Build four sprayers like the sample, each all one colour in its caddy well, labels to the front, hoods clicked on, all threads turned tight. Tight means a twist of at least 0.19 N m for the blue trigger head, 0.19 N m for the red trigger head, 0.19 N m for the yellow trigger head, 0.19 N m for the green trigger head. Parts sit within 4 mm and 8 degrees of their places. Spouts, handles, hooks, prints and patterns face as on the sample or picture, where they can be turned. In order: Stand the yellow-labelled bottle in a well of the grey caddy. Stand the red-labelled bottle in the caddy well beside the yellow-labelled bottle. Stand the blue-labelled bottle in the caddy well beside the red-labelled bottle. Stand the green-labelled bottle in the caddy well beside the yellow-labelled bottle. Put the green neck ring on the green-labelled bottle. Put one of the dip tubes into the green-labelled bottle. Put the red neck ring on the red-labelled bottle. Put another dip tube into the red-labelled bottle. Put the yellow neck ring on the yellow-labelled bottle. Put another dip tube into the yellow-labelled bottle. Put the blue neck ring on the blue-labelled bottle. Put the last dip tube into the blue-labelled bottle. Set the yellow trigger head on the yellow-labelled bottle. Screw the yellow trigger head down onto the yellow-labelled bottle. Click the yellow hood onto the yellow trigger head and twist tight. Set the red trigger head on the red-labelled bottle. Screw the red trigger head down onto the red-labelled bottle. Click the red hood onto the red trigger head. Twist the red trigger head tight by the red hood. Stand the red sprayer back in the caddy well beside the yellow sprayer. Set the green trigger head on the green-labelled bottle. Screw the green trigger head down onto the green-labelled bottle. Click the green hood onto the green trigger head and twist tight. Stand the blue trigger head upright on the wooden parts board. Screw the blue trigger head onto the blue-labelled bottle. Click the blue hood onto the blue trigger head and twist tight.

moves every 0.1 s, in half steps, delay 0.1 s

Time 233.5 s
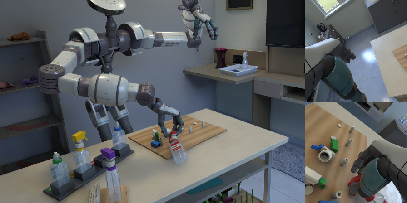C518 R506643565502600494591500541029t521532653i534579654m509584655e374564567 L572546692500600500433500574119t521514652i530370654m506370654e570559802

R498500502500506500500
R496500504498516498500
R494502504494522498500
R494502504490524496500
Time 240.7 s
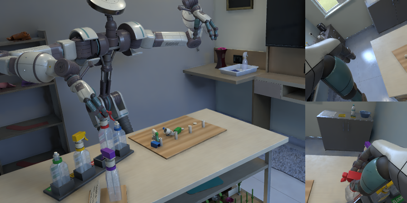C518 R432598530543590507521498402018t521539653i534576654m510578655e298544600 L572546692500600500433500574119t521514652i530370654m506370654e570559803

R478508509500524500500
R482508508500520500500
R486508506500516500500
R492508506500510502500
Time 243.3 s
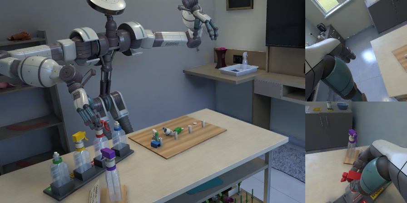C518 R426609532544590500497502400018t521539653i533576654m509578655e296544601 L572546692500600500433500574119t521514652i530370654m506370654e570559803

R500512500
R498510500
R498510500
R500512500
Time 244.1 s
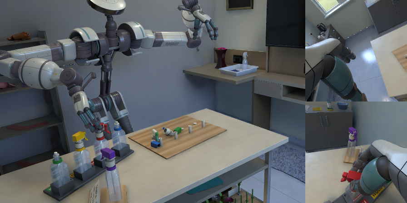C518 R426612532544590500497501400018t521539653i533576654m509578655e297544601 L572546692500600500433500574119t521514652i530370654m506370654e570559803

hold
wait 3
R500500502t501514496i499493498m500493497
Rt501500500i500499500m500499500
R500500500498498500500t500499500i500501500m500501500
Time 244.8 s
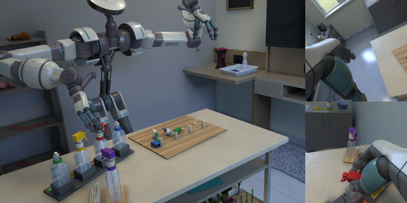C518 R426612532544590500497502400018t521539653i533576654m509578655e297544601 L572546692500600500433500574119t521514652i530370654m506370654e570559803

R502500500
Rt500500499i500501500m500501500
R502496500i500501500m500501500
R500474500t500496500i500505500m500505500
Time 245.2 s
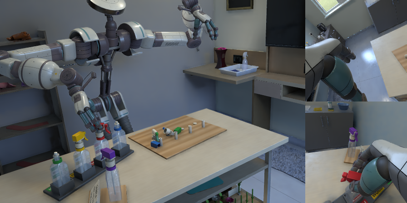C518 R426612533544590500498501400022t521536653i534578655m509579655e297544601 L572546692500600500433500574119t521514652i530370654m506370654e570559803

R500452500500498500500t500491500i500509500m500508499
R502440502t500493500i500507500m500506499
R506446506500494502500t500497500i500503500m500502500
R520462514500484504500
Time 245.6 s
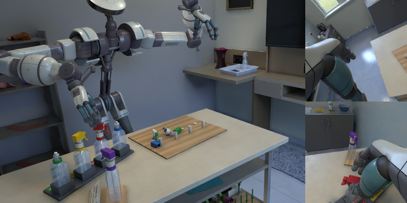C518 R426604533544590500499501400037t521529653i534586655m509586654e296543602 L572546692500600500433500574119t521514652i530370654m506370654e570559803

R533484523500470508500
R549506535500456510500
R559520543498446512500
R565532550496442512500
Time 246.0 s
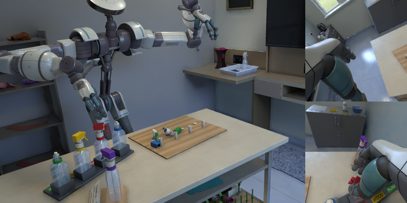C518 R432599538538592508519501402037t521529653i534586655m509586655e298543600 L572546692500600500433500574119t521514652i530370654m506370654e570559803

R565538552496440512500
R567544554494438512500
R569546554492436510500
R571546556490436508500e557514457
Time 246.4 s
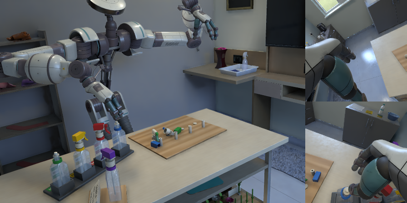C518 R445607549524596517558500419037t521529653i534586655m509586655e306546592 L572546692500600500433500574119t521514652i530370654m506370654e570559803

R571548556490438508500e563512456
R571548556490438508500
R571552558488438506500
R569552558488438504500
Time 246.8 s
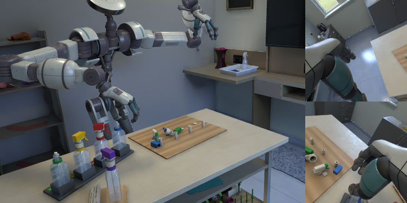C518 R459617561509598517588500453037t521529653i534586655m509586655e320549583 L572546692500600500433500574119t521514652i530370654m506370654e570559803

R567554558488438502500
R565554556486440502500
R565554556486440500500e583526468
R561550552488444498500e579524474
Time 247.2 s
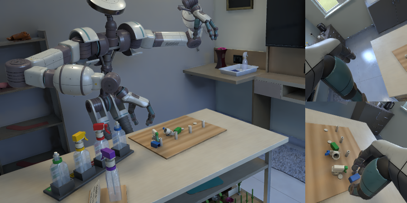C518 R473628572501600510600500496037t521529653i534586655m509586655e336556575 L572546692500600500433500574119t521514652i530370654m506370654e570559803

R553544545490450498500e571524480
R539534537492462498500
R527526527494472498500
R514512512496486498500
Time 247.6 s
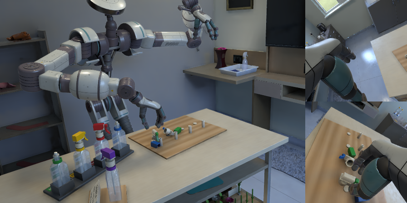C518 R484638582500600502595500531037t521529653i534586655m509586655e351560571 L572546692500600500433500574119t521514652i530370654m506370654e570558803

R504504504
hold
hold
R500514498t500502500i500498500m500498500
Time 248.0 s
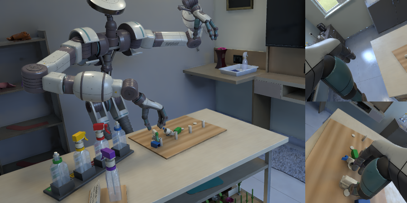C518 R486640583500600500593500537037t521529653i534586655m509586655e353562570 L572546692500600500433500574119t521514652i530370654m506370654e570558803

R500528498t500506500i500495500m500494500
R498534500
R498528500502502500500t500505500i500495500m500494500
R500520500t500504500i500495500m500494500
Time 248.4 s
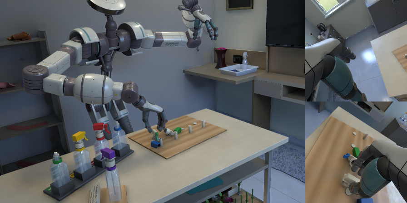C518 R486644583500600500593500537028t521534653i534582655m509581655e354564570 L572546692500600500433500574119t521514652i530370654m506370654e570559803

R500510500t500504500i500495500m500494500
Rt500504500i500495500m500494500
R500502500t500504500i500495500m500494500
Rt500504500i500495500m500494500
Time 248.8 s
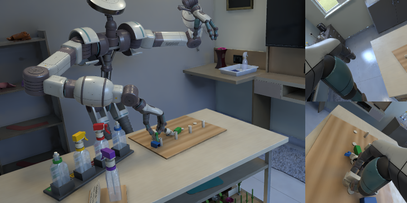C518 R486647583500600501593499536016t521539653i534576655m509574655e354565571 L572546692500600500433500574119t521514652i530370654m506370654e570558803

Rt500501500i500499500m500498499
Rt501513496i499495498m499494497
Rt503526491i498489496m498488494
Rt504535485i497484493m498483491
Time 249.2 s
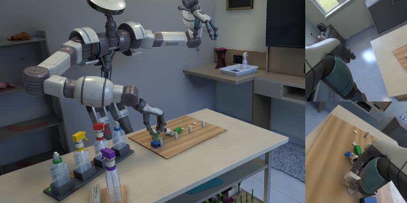C518 R486647583500600501593499536012t521540653i534573655m509572655e354565571 L572546692500600500433500574119t521514652i530370654m506370654e570558803

Rt504533486
R500496500t504533487i497483494m499482491
R500474500
R498448498e492474498
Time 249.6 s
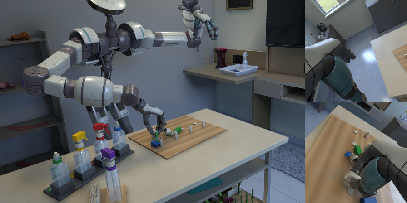C518 R486646583500600501593499536010t521542653i533573654m509572655e354565571 L572546692500600500433500574119t521514652i530370654m506370654e570558803

R494420494e484462498
R484404486e476458499
R467396465500502500500
R449396445
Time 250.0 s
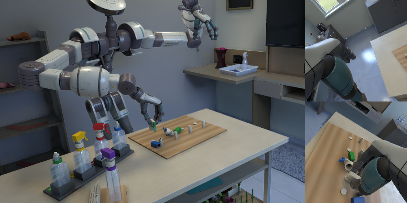C518 R484629581501600500593499536010t521542653i533573655m509572655e351558570 L572546692500600500433500574119t521514652i530370654m506370654e570559803

R432406428500504500500
R422418420e435466522
R416428414502504502500e435468524
R416434412502504502500
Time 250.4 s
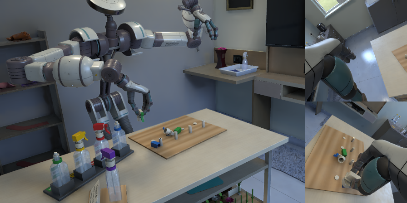C518 R469610566501600500594499534010t521542653i533573655m509572655e338551574 L572546692500600500433500574119t521514652i530370654m506370654e570559803

R412444408500506502500
R412448406
R408454404500504502500
R408460404502504502500e466486519
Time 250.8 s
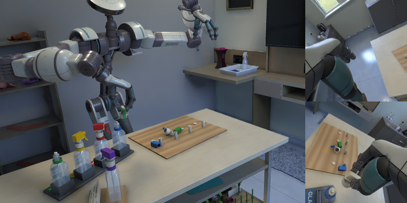C518 R451598547501600500595499531010t521542653i533573655m509572655e326547579 L572546692500600500433500574119t521514652i530370654m506370654e570559803

R406466402500506502500e474486515
R406468402m498481490e480488511
R406476402500504502500e488494508
R404482400500506502500e494496504
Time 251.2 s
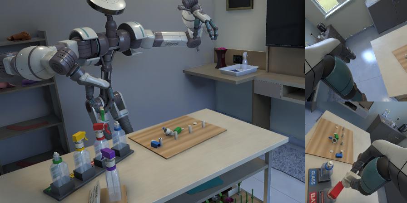C518 R431591527501600500596499528010t521542653i533573655m508572655e320545583 L572546692500600500433500574119t521514652i530370654m506370654e570558803

R405488398
R404500400500506502500
R406512400
R408524402498506502500
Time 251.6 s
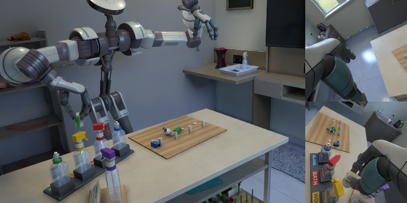C518 R411589506502600501597498524010t521542653i533573655m508572655e320545583 L572546692500600500433500574119t521514652i530370654m506370654e570558803

R418542412e526504485
R432554428498504502500
R455556451
R475552471
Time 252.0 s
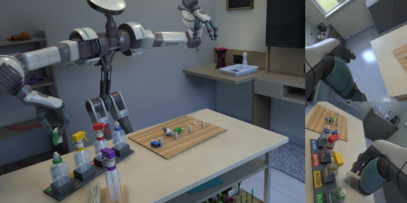C518 R395597489502600501598498521010t521542653i533573655m508572655e325546580 L572546692500600500433500574119t521514652i530370654m506370654e570559803

R490534488
hold
R502500500
hold
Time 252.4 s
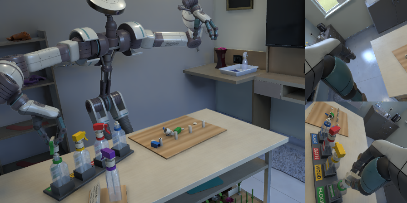C518 R393603487501600500598499521010t521542653i533573655m508572655e327548579 L572546692500600500433500574119t521514652i530370654m506370654e570559803

hold
R498506498500500496500
R496510498500500492500
R496512498502500492500
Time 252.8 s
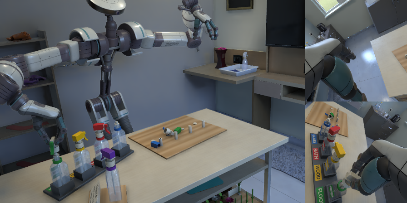C518 R393603486503600500598497521010t521542653i533573655m508572655e327548579 L572546692500600500433500574119t521514652i530370654m506370654e570559803

R498512500
R500514500
R500512500
R500512500
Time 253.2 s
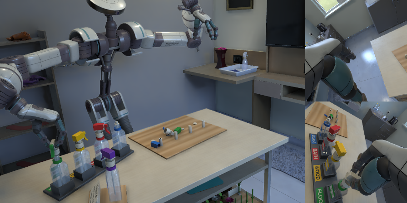C518 R392606486506600501598494521010t521542653i533573655m508572655e327549579 L572546692500600500433500574119t521514652i530370654m506370654e570559803

R500512500
R500512500
R500512500
R500512500
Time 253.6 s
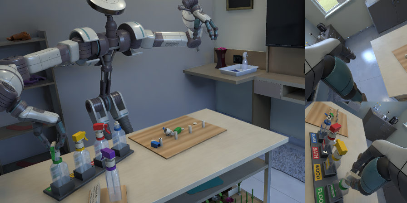C518 R392608486506600501598494521010t521542653i533573655m508572655e327550579 L572546692500600500433500574119t521514652i530370654m506370654e570559803

R500510500
R500510500
R500510500
R500500500
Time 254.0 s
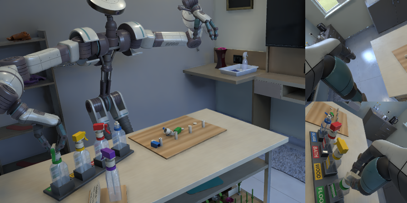C518 R392610486506600501598494521010t521542653i533573655m507572655e327551579 L572546692500600500433500574119t521514652i530370654m506370654e570559803

hold
hold
R500500500
Rt504532487i498482493
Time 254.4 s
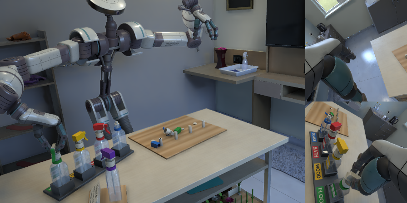C518 R392610486506600501598494521010t521542653i533573655m507572655e327551579 L572546692500600500433500574119t521514652i530370654m506370654e570559803

hold
R500500500500504500500
R500500500500512500500
R498500500498524500500
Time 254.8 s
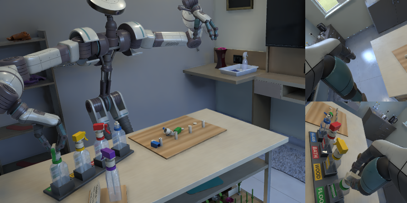C518 R393610486506600501598494519010t520542653i534572655m508572655e327551579 L572546692500600500433500574119t521514652i530370654m506370654e570559803

R496500500498540500500
R496500502500554500500
R496500502500560498500
R498498502498552498500
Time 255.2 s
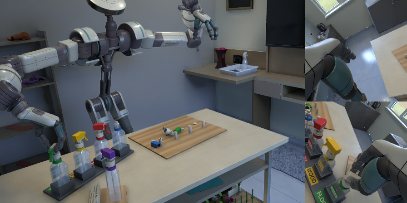C518 R392610486505600500599495488010t520542653i534572655m508572655e318549584 L572546692500600500433500574119t521514652i530370654m506370654e570559803

R498498502498530498500
hold
R500500500500502500500
hold
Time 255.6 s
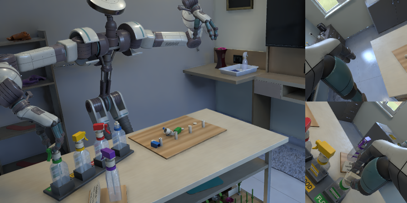C518 R392610487506600498595494470010t520542653i534572655m508572655e310548589 L572546692500600500433500574119t521514652i530370654m506370654e570559803

R500500500
R500500500t503522493i497489496m500487494
R502500498t501505499i499497499m500497499
R504498498t500499500i501500500m500501500
R504492496500500502500i501501500
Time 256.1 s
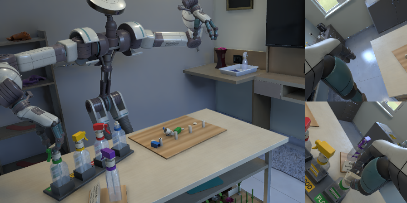C518 R392610486506600498595494470011t520541653i534572655m508572655e311548589 L572546692500600500433500574119t521514652i530370654m506370654e570559803

R502484494502500504500i500501500m500501500
R504476490502500504500t500500499i500501500
R512472484502500504500t500497499i500504499m499503499
R525478475502500504500t501493500i500508500m500509499
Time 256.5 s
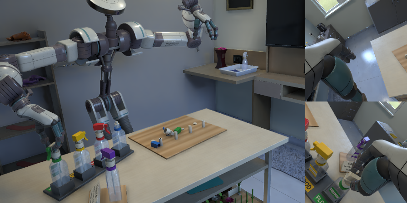C518 R392607485504600499595496470015t520539653i535574655m508574656e312548588 L572546692500600500433500574119t521514652i530370654m506370654e570559803

R535488467502500504500t501491500i499510500m501511499
R543504463t501490501i499510501m501511500e553502467
R541512465t501490500i499510500m501510500
R531522475t500491500i500509500m501509500
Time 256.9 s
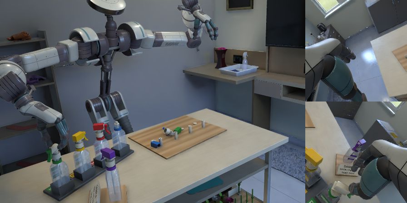C518 R399604479502600500595499470035t521530653i534585655m508585654e322548582 L572546692500600500433500574119t521514652i530370654m506370654e570559803

R516526486t500495500
R502524496i500503500
R488516500
R472508501
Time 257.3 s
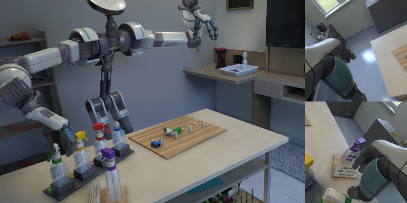C518 R403609475501600500595499470052t521522653i534594655m509594655e327550579 L572546692500600500433500574119t521514652i530370654m506370654e570559802

R458504505
R449502521
R453502537
R467498551
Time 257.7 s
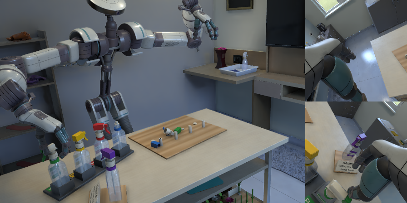C518 R396610477501600500595499470052t521522653i534594655m509594655e322550582 L572546692500600500433500574119t521514652i530370654m506370654e570559803

R486498560500500500500
R508498560t501499500
R527500555
R545502541
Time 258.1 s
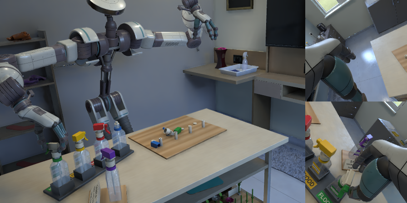C518 R392610489501600499595499470052t521522653i534594655m509594655e310548589 L572546692500600500433500574119t521514652i530370654m506370654e570559803

R555502525
R562500506t501501500
R560500486
R551502465t500501500e549504467
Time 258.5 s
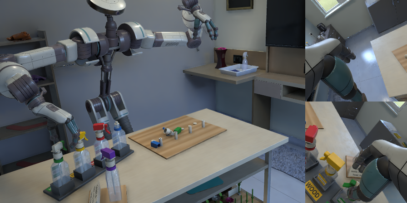C518 R403610495501600500595499470053t522521653i534594655m509594655e311548589 L572546692500600500433500574119t521514652i530370654m506370654e570559802

R537504453
R517500442
R498504440t499501500
R477500443
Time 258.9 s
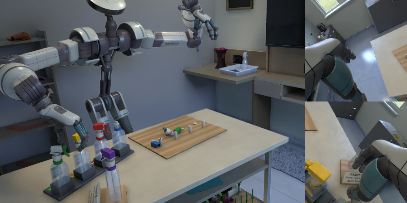C518 R410611486501600500595499470053t522521653i534594655m509594655e322550582 L572546692500600500433500574119t521514652i530370654m506370654e570558803

R461500453
R447502471
R438500488
R438500510
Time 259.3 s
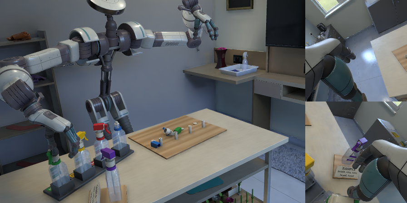C518 R404611476501600500595499470051t521523653i534594655m509594655e327551579 L572546692500600500433500574119t521514652i530370654m506370654e570558803

R445500529t500499500
R459500545
R477500555
R498498560
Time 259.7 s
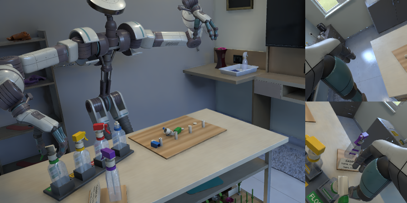C518 R392611481501600499595499470051t521523653i534594655m509594655e317550585 L572546692500600500433500574119t521514652i530370654m506370654e570558803

R517498556
R529500543
R529500527
R516496512
